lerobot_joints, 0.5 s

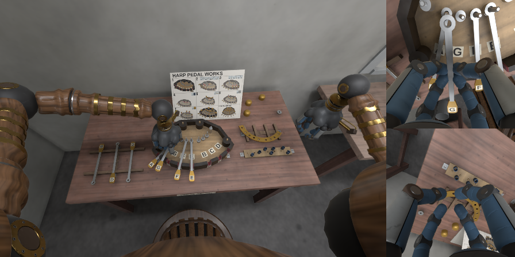R joints 96 52 -85 111 55 -107 -64, 494 -574 222, 0 -1 -100, 31 95 0, 28, tips 0 -24 179, 24 0 179, 0 24 179, -24 0 179. L joints 36 77 -118 115 -113 73 14, 504 84 132, -3 2 -100, 29 -96 -3, 12, tips 0 16 177, 16 -2 177, 2 -15 177, -15 3 176. Torso joints 525. Base. Head -4 58. Camera 105 -8 935, 52 -4 -85, -8 -100 0
{"right_j1.pos": 95.7, "right_j2.pos": 51.9, "right_j3.pos": -84.9, "right_j4.pos": 111.4, "right_j5.pos": 54.6, "right_j6.pos": -106.6, "right_j7.pos": -63.7, "right_grip.pos": 15, "right_thumb_x.pos": 0.0, "right_thumb_y.pos": -24.0, "right_thumb_z.pos": 178.7, "right_index_x.pos": 24.0, "right_index_y.pos": -0.2, "right_index_z.pos": 178.5, "right_middle_x.pos": 0.0, "right_middle_y.pos": 24.0, "right_middle_z.pos": 178.5, "right_ring_x.pos": -24.0, "right_ring_y.pos": -0.2, "right_ring_z.pos": 178.5, "left_j1.pos": 35.8, "left_j2.pos": 76.6, "left_j3.pos": -117.8, "left_j4.pos": 115.3, "left_j5.pos": -113.3, "left_j6.pos": 73.2, "left_j7.pos": 13.5, "left_grip.pos": 6, "left_thumb_x.pos": 0.0, "left_thumb_y.pos": 16.4, "left_thumb_z.pos": 176.6, "left_index_x.pos": 15.7, "left_index_y.pos": -2.4, "left_index_z.pos": 176.8, "left_middle_x.pos": 2.2, "left_middle_y.pos": -15.0, "left_middle_z.pos": 176.7, "left_ring_x.pos": -14.8, "left_ring_y.pos": 2.9, "left_ring_z.pos": 175.9, "t1.pos": 525.4, "forward.pos": 0.0, "left.pos": 0.0, "turn_left.pos": 0.0, "pan.pos": -4.4, "tilt.pos": 58.1}

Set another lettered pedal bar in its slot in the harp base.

{"right_j1.pos": 95.7, "right_j2.pos": 51.9, "right_j3.pos": -84.9, "right_j4.pos": 111.4, "right_j5.pos": 54.6, "right_j6.pos": -106.7, "right_j7.pos": -63.7, "right_grip.pos": 15, "right_thumb_x.pos": 0.0, "right_thumb_y.pos": -23.9, "right_thumb_z.pos": 178.7, "right_index_x.pos": 24.4, "right_index_y.pos": -0.4, "right_index_z.pos": 178.9, "right_middle_x.pos": 0.0, "right_middle_y.pos": 24.6, "right_middle_z.pos": 179.0, "right_ring_x.pos": -24.4, "right_ring_y.pos": -0.4, "right_ring_z.pos": 178.9, "left_j1.pos": 33.0, "left_j2.pos": 75.3, "left_j3.pos": -118.4, "left_j4.pos": 113.0, "left_j5.pos": -113.9, "left_j6.pos": 72.1, "left_j7.pos": 11.5, "left_grip.pos": 0, "left_thumb_x.pos": 1.0, "left_thumb_y.pos": -0.8, "left_thumb_z.pos": 166.2, "left_index_x.pos": -11.3, "left_index_y.pos": 14.6, "left_index_z.pos": 156.8, "left_middle_x.pos": -6.8, "left_middle_y.pos": 10.0, "left_middle_z.pos": 159.7, "left_ring_x.pos": 8.2, "left_ring_y.pos": -13.2, "left_ring_z.pos": 160.0, "t1.pos": 525.5, "forward.pos": 0.0, "left.pos": 0.0, "turn_left.pos": 0.0, "pan.pos": -4.4, "tilt.pos": 58.1}
